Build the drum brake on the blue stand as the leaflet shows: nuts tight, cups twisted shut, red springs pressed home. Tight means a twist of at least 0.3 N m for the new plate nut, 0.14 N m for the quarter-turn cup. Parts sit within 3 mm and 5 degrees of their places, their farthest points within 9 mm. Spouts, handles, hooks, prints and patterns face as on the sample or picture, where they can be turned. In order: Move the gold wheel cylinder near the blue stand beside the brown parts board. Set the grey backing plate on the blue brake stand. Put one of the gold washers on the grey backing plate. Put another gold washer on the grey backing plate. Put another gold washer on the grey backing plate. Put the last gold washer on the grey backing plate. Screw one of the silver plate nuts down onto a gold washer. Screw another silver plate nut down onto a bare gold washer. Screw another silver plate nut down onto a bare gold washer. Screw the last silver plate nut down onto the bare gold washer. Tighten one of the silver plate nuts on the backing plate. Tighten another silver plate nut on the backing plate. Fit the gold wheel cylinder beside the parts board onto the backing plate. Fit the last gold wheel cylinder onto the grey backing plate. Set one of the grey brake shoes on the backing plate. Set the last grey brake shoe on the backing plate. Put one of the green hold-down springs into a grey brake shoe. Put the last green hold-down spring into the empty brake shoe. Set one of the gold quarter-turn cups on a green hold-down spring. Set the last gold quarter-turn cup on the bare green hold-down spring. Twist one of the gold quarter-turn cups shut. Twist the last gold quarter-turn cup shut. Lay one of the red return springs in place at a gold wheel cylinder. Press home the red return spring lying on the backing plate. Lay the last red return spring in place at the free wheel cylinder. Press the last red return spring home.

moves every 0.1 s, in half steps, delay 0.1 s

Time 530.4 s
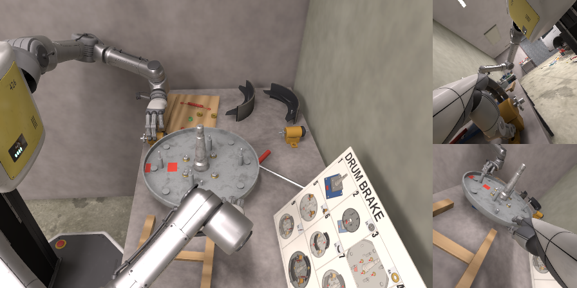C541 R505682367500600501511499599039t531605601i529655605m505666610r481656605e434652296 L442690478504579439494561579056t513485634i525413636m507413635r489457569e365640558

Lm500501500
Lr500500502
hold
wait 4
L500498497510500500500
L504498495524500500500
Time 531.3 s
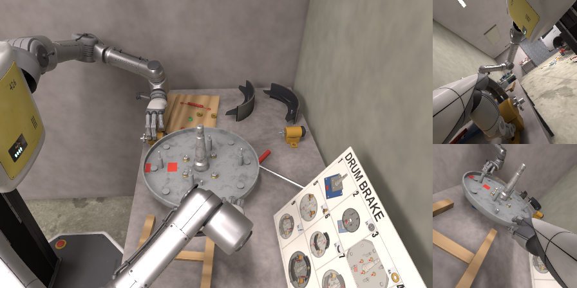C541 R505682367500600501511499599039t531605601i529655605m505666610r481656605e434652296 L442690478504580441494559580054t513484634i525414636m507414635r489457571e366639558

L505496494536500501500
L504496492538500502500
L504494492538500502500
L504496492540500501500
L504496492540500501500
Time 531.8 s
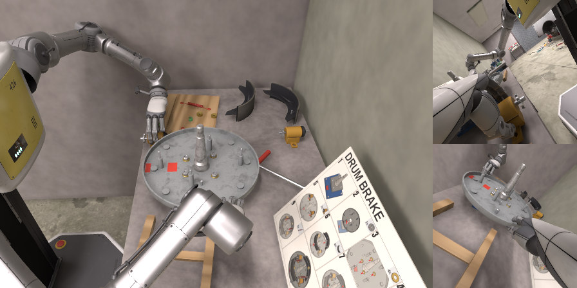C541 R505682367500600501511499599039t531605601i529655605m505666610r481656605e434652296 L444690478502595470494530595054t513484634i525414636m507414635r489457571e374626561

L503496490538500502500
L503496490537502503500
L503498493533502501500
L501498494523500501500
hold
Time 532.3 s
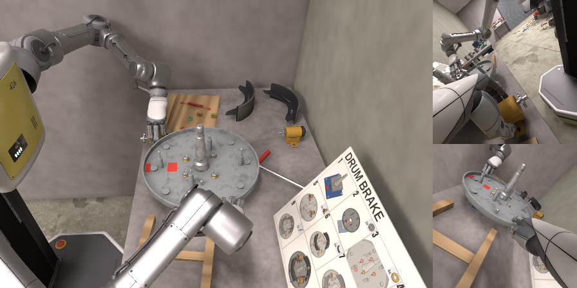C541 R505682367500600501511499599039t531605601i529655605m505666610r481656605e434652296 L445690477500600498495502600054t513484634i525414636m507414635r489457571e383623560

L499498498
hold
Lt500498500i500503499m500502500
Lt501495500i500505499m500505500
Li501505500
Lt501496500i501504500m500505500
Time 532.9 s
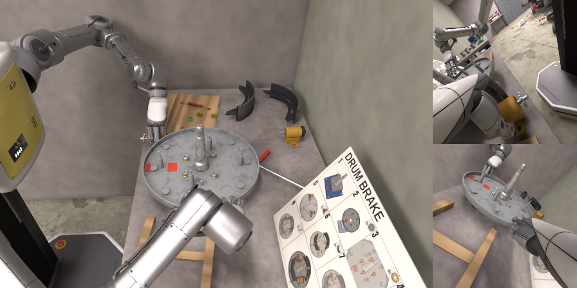C541 R505682367500600501511499599039t531605601i529655605m505666610r481656605e434652296 L445690477500600500494500600046t514481634i525418635m507418635r489457571e383623560

Rm500496504 Lt501497500i500504500m500505500
Lt500497500i500504500m500505500
Lt500497500i500504500m500499500
Rm500496505 Lt501497500i500499500m500499500
Lt500496500i499502500m500503499
Rm500496505 Lt502477495i498511498m500513497r500499498
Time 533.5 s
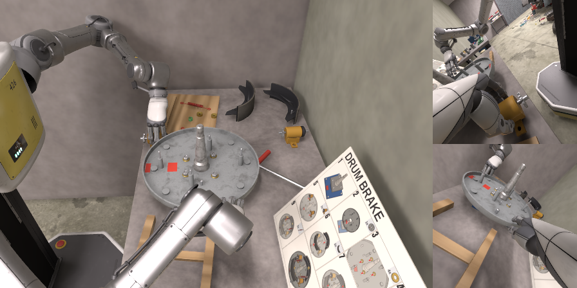C541 R505682367500600501511499599039t531605601i529655605m505666610r481656605e434652296 L445690477500600500494500600040t514477634i526421635m507421635r489457571e383623560

Lt504461486i498521495m499521493r500500497
Lt505455480i498524492m499524490r500500497
Lt505456481r500500497
Lt505455480i497525492m499525490r500500497
Rm500497504 Lt505455480r500500497
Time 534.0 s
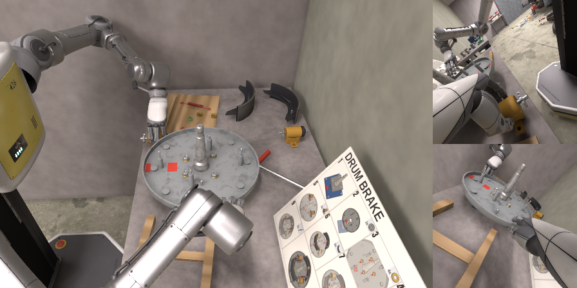C541 R505682367500600501511499599039t531605601i529655605m505666610r481656605e434652296 L445690477500600500494500600034t515474634i526424635m507423635r489456567e383623560

Lt505455479r500499497
Rm500498502 Lt505455479r500499497
Rm500497503 L497488500t505455479r500499497
L497468500t505455480r500499497
Rm500497502 L499440498t505455480
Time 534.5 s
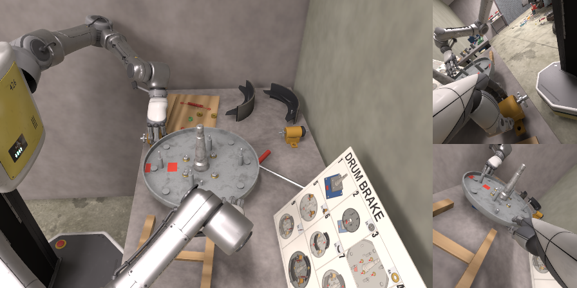C541 R505682367500600501511499599039t531605601i529655605m505666610r481656605e434652296 L445688477500600500494500600034t515474634i526424635m507423635r489455562e383622560

Rm499497503 L499408496t505455480r500499499
Rm499497503 L501392492t505455480r500499499
Rm500496504 L505386479t505455480
L510394463t505455480e540468491
L513404443t505455480e557486486
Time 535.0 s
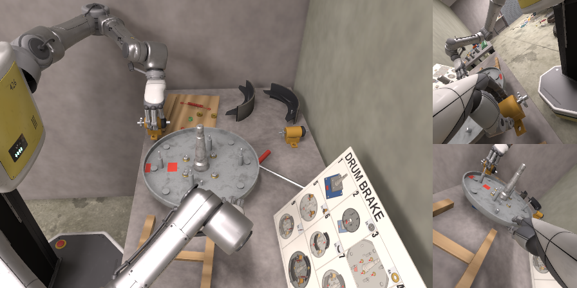C541 R505682367500600501511499599039t531605601i529655605m504665610r481656605e434652296 L446666475500600500494500600034t515474634i526424635m507423635r489454560e386610560

Rm500497504 L519416427t505455480e577506476
L523432412t505455480e594518466
Rm500496505 L527446404500498500500t505455480e606524452
Rm500496504 L530458399t505455480e613524441
L535464398t505455480e609522433
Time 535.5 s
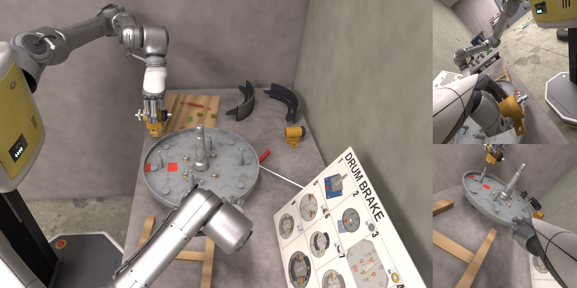C541 R505682367500600501511499599039t531605601i529655605m505666610r481656605e434652296 L452649454500600501493499600034t515474634i526424635m507423635r489454560e410613550

L542470401t505455480e603520428
Rm500496505 L548472403t505455480e597514422
L556478407t505455480e590506417
L563480413499498498500t505455480
L572484418t505455480
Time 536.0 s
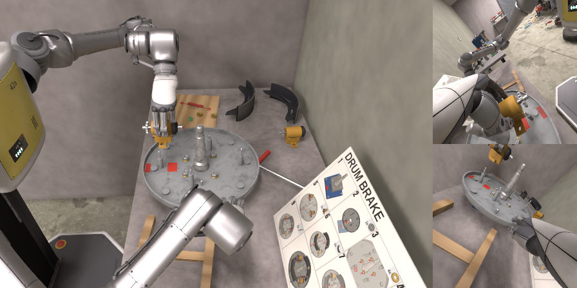C541 R505682367500600501511499599039t531605601i529655605m505666610r481656605e434652296 L466643427499600501493499600034t515474634i526424635m507423635r489454560e435616530

Rm499496505 L575492423t505455480
L579502428t505455480
Rm499496504 L575516433t505455480
Rm499497503 L565538443498498497500t504455480
L549560459t504455480
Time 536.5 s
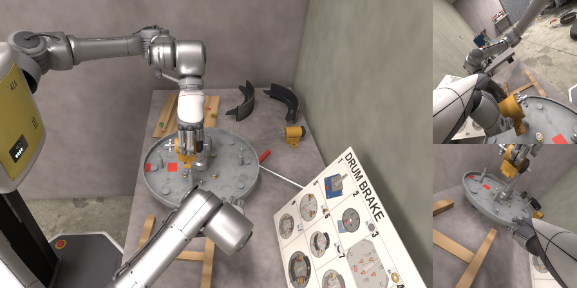C541 R505682366500600501511499599039t531605601i529655605m505666610r481656605e434652296 L485647409499600501492499600034t515474634i526424635m507423635r489454560e448618509

Rm500495505 L532574476t504455480
L517572490t504455480
L506560498t504455479
L500540503t504455479
L498518504t504455480
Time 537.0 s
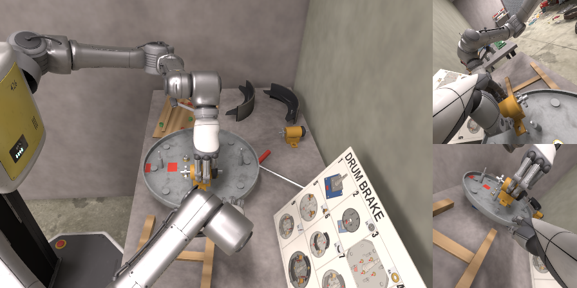C541 R505682367500600501511499599039t531605601i529655605m505666610r481656605e434652296 L491663405500600500492500600034t515474634i526424635m507423635r489454560e448627505

Rm499496505 Lt504455480
Lt504455480
Lt504455480
Lt504455480
Lt504455479
Lt504455479
Lt504455480
Lt504455480
Lt504455480
Rm500495504 L497494502t504455480
Lt504455480
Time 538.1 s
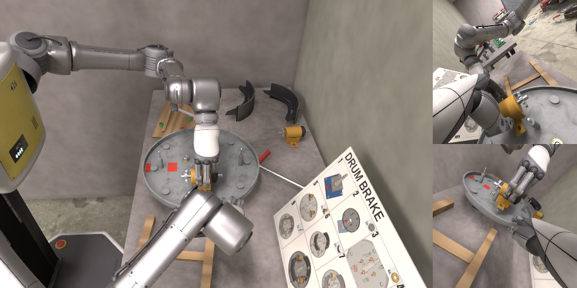C541 R505682366500600501511499599039t531605601i529655605m505666610r481656605e434652296 L490664405500600500492500600034t515474634i526424635m507423635r489454560e448628506

Lt504455480
Rm500494506 Lt504455480
Lt504455480
Lt504455480
L498502501500498503500t504455480
L498512501501498504500t504455479
L497520502501498504500t504455479
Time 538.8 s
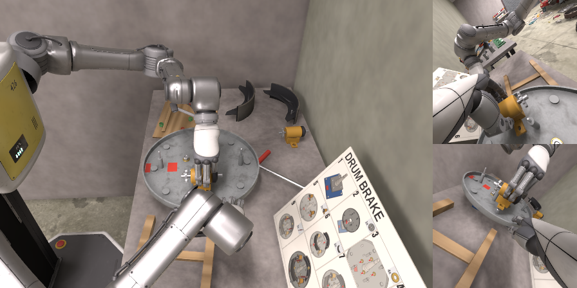C541 R505682367500600501511499599039t531605601i529655605m505665610r481656605e434652296 L490665405499600500491500600034t515474634i526424635m507423635r489454560e448629505

Rm500495506 L496520501t504455480
L497520500t504455480
Rm500494507 L498524501t504455479
Rm500496506 L498520501t504455479
Rm500496505 Lt504455480
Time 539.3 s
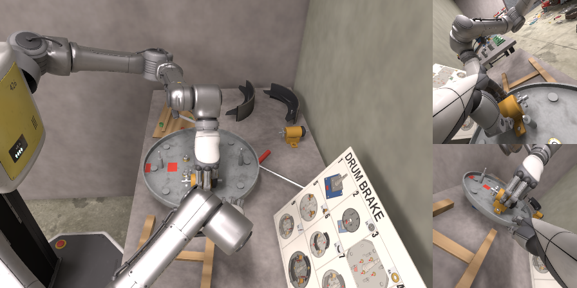C541 R505682366500600501511499599039t531605601i529655605m504665611r481656605e434652296 L490671405497600500491499600034t515474634i526424635m507423635r489454560e447632505

Rm500496504 L497504502t504455480
Lt503455480
L497506502t502461485i498521494m499521492
Lt500482495i499509498m499509497
Rm500498501 L500504503t500501500i499500500m500500501
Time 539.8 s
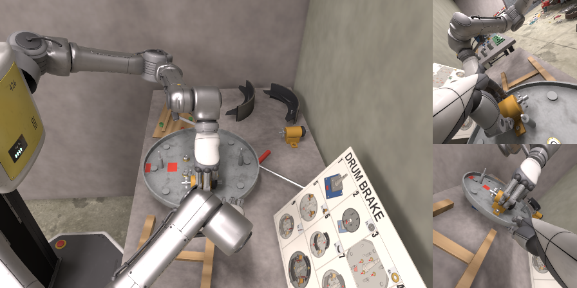C541 R505682367500600502511498599038t531605601i529655605m505664613r481656605e434652296 L490671405498600500491500600034t515474634i526424635m508423635r489454560e447632505

Rm500498501 Li499499500m500499500
Rm500498500 L500500503i500499500
Lt500500499i500499500m500499500
Rm500498500 L498494501t500501500i500498500m500498500
Rm500496503 L498478501t499505500i500494500m500495500r500501502
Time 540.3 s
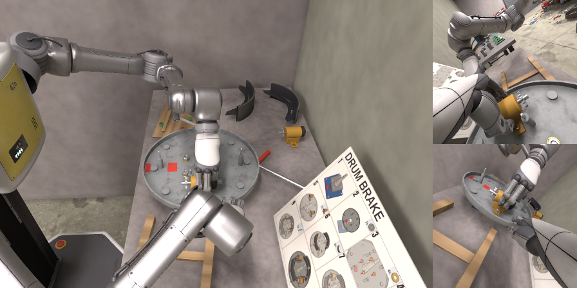C541 R505683366500600502511499599039t531605601i529655605m505665609r481656605e434652296 L490672406497600500491499600039t514477633i525422635m508421636r489454560e447632505

Rm500499501 L500456503500496500500t499505501i500496500r500501505
Rm500499500 L510438510500486500500t499506500i500494500m499494500r500503507
Rm500500501 L526432518500472500500t499506500i500493500m499493500r500502507
Rm500500501 L544444530498454501500t499504500i500495500m500495500r500501506
Rm500500501 L557466540498438501500i500498500m500499500
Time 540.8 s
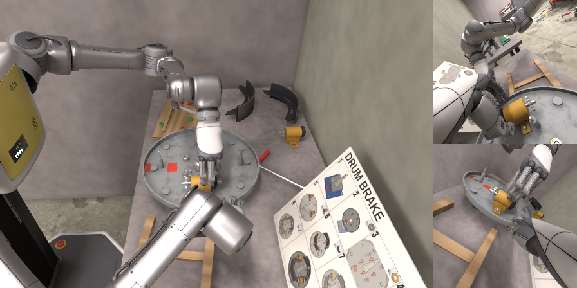C541 R505683366500600501511499599040t531605601i529655605m505667608r481656605e434652296 L494659408497600500477499597056t513485634i525412635m507412636r489457568e448625508

Rm500497503 L566484546498430501500i500501500
Rm500497504 L568494547498428501500r500500501
L567500548497428500500
Rm500497504 L564502547497428500500
Rm500495505 L562502549497428500500
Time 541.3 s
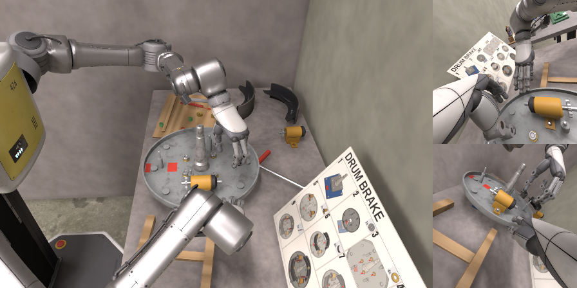C541 R505682366500600501511499599039t531605601i529655605m505666609r481656605e434652296 L513657421497600495420500561057t513486634i525412635m507412636r489457571e446627510

Rm500496505 L558504549499428498500e505506486
Rm500496505 L553506553499428498500
Rm500496505 L548506556499428498500
L542508558500428500500
Rm500496504 L536510560500428500500
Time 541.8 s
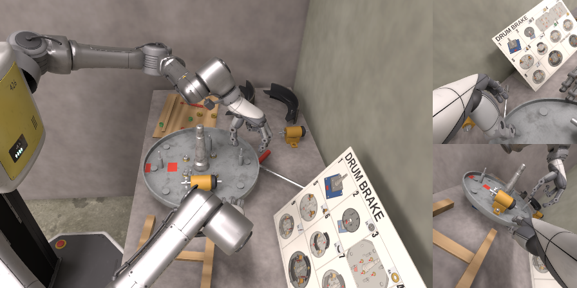C541 R505682366500600501511499599039t531605601i529655605m505665610r481656605e434652296 L526658433500600492400501508057t513486634i525412635m507412636r489457571e447629507

L530512565499428498500
L525514568499428498500
L518516573499428498500e506508481
Rm500497504 L514516574500428497500
L506518577502428499500
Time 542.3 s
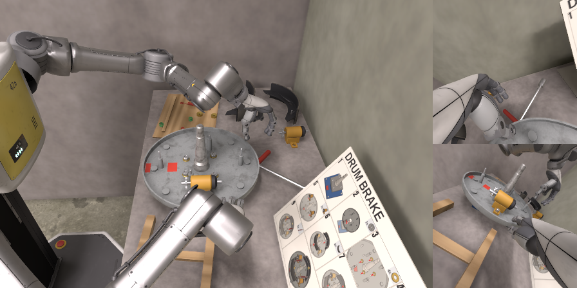C541 R505682367500600501511499599039t531605601i529655605m505665610r481656605e434652296 L534661452507599491419501441057t513486634i525413635m507412636r489457571e448632503

L502520578500428500500
Rm500497503 L500522582499428498500
L498522583500428497500
L497522584502428499500e507506475
L497522581502428499500e510498473
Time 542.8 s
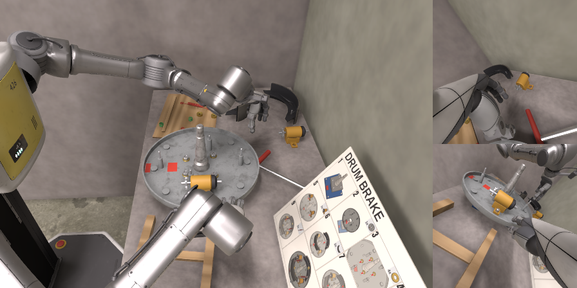C541 R505682366500600501511499599039t531605601i529655605m505666610r481656605e434652296 L535666473513599496470500405057t513486634i525413635m507412636r489457571e448635499

L497530574500434500500
L497540564500442500500
L497546544500462500500
L496542522502482499500
L496528508502494499500
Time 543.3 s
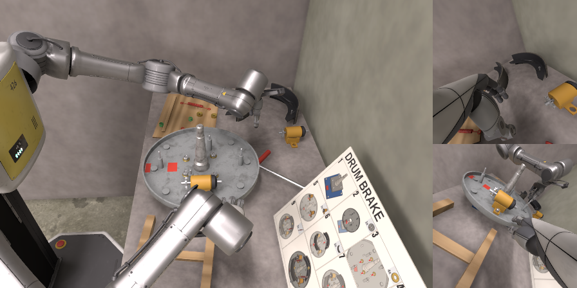C541 R505682366500600501511499599039t531605601i529655605m505666610r481656605e434652296 L535676486514599501512500401057t513486634i525413635m507412636r489457571e449638493

hold
hold
hold
hold
R496500501 B501500500
R493500500 B503500500
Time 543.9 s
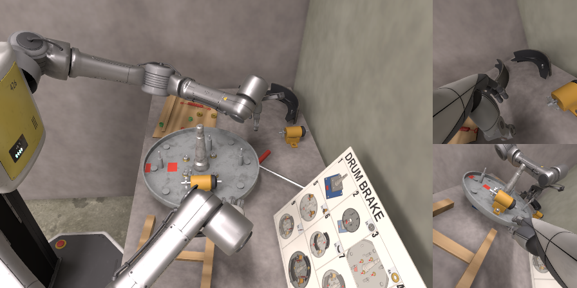C541 R505682366500600501511499599039t531605601i529655605m504666610r481656605e434652295 L535677487514599502512500401057t513486634i525413635m507412636r489457571e449639493

R488500501 B505500500
R486502501 B506500500
R483502500 B507500500
R480500500 B509500500
R477500499 B511499500
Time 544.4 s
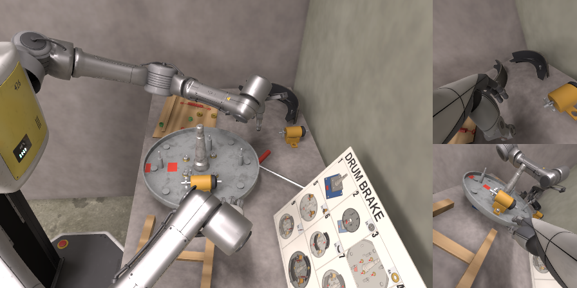C541 R505682367500600501511499599039t531605601i529655605m504666610r481656605e435653294 L538677487514599502512500401057t513486634i525413635m507412636r489457571e452639493

R476500500 B512499500
R473500500 B513500500
R470500500 B514500500
R467500499 B515500500
R467502499 B515499501
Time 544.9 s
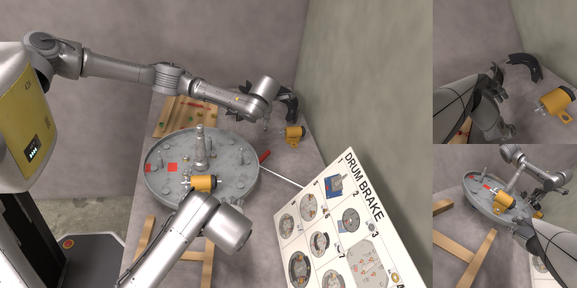C541 R505682367500600501511499599039t531605601i529655605m505666610r481656605e438654291 L545677487514599502512500401057t513486634i525413635m507412636r489457571e459639493

R466502500 B516499500
R463500500 B517499500
R463500500 B518500500
R463502500 B518500501
R463500500 B517500500
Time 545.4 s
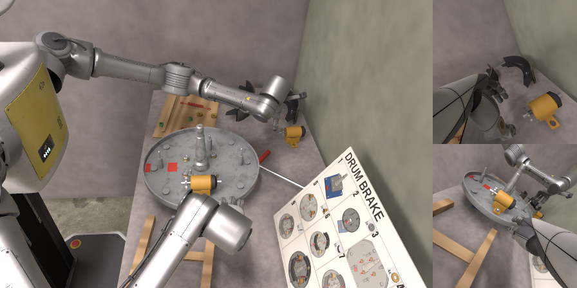C541 R506682367500600501511499599039t531605601i529655605m505666610r481656605e441655287 L555678488514599502513500401057t513486634i525413635m507412636r489457571e468639494

R463500500 B517500500
R463500500 B517499500
R466502500 B517499500
R467502499 B516499500
R467500499 B516500500
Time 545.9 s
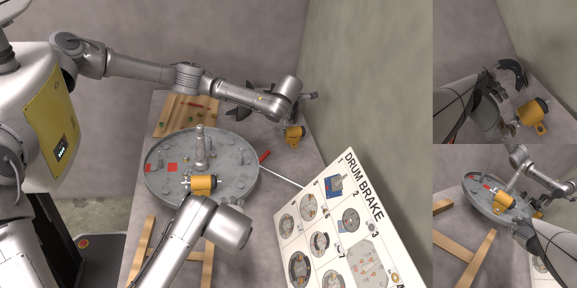C541 R506682366500600501511499599039t531605601i529655605m505666610r481656605e444656283 L562677487514599502512500401057t513486634i525413635m507412636r489457571e477639494

R468500501 B515500500
R471500501 B514500500
R473500500 B512500500
R476502500 B511500501
R478500501 B510499500
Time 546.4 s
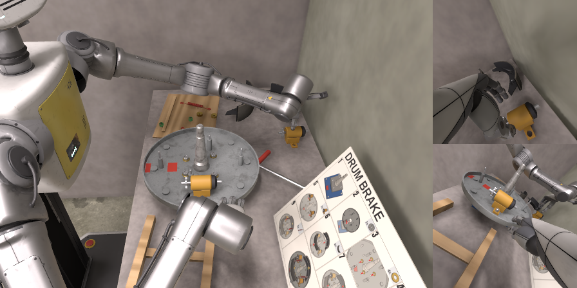C541 R506682367500600501511499599039t531605601i529655605m505665610r481656605e447656281 L569677488514599502513500401057t513486634i525413635m507412636r489457571e483639494

R481500501 B509499500
R484502499m499498503 B507500500
R487502499 B505500500
R490500503m498497503 B504500500
Rm498499502
